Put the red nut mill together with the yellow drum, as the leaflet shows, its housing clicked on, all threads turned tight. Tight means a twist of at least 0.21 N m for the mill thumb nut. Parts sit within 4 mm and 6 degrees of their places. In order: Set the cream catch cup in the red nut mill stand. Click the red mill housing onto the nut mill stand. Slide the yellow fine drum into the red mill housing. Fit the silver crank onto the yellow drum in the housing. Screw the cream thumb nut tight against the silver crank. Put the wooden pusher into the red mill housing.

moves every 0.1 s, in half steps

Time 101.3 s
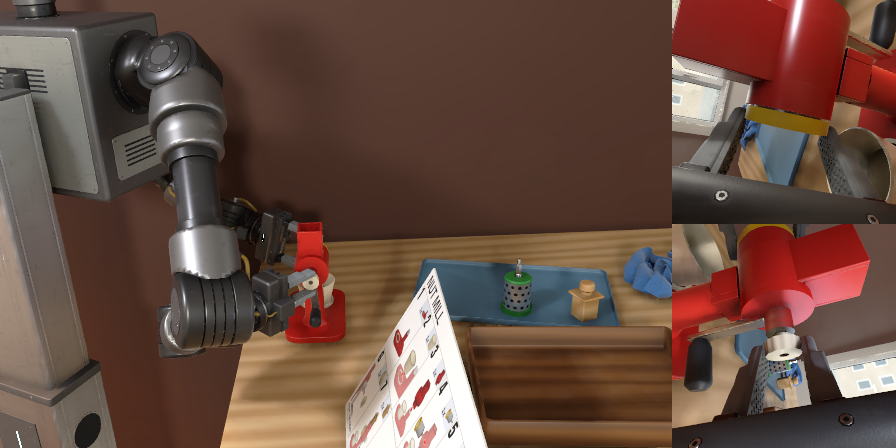C524 R484659545566509574513401500030e458615449 L486659575588524458474597500064e377610629

R501504503498500613500e616418476 L501500496
R499502502499500611500
R498502503501500598500
R498502503500500585500
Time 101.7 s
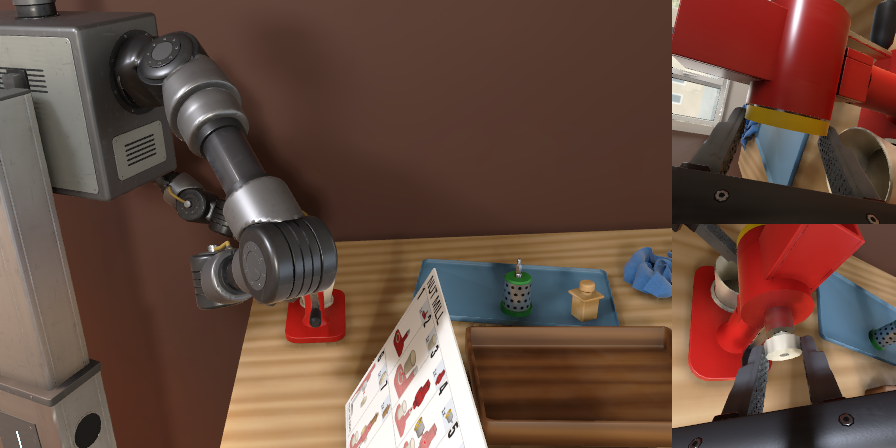C524 R484659545544552574576435501030e487595447 L486659575588523458474597499064e376611629

R498500503500500580500
R499500504500500578500
R499500504500498578500
R499500504501498583500 L498500496500502500500
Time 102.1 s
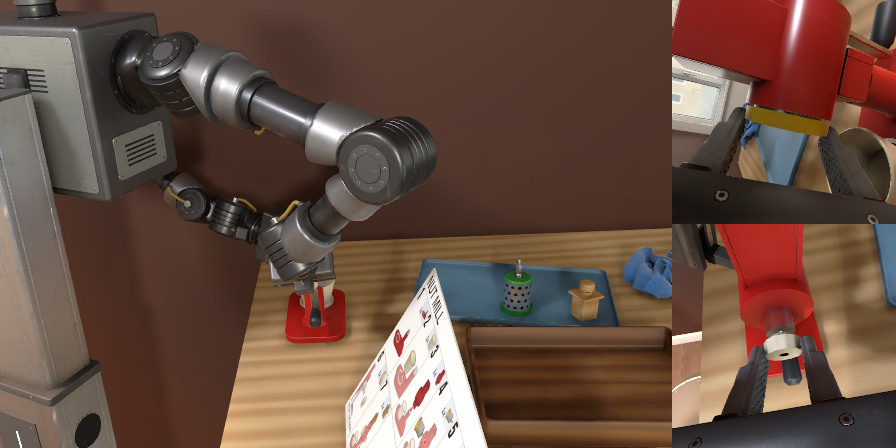C524 R483659545502568574600497500030e519570467 L486659575588524459474597500064e377611629

R499500504500500592500
R499500504499500597500
R501500503498500581500
R501500503498502557500 L499500494
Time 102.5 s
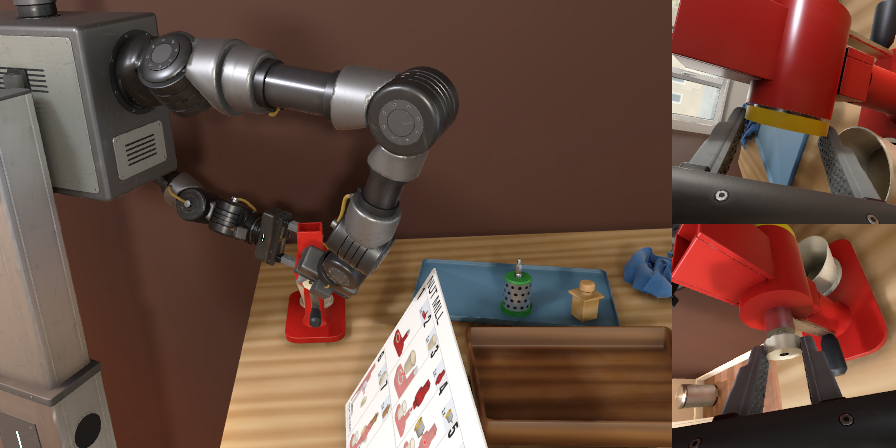C524 R483659545459554573581559501030e525561477 L486659575588524459474597499064e376611629

R502500501498502530500
hold
R502500504
hold
R502500504500502500513
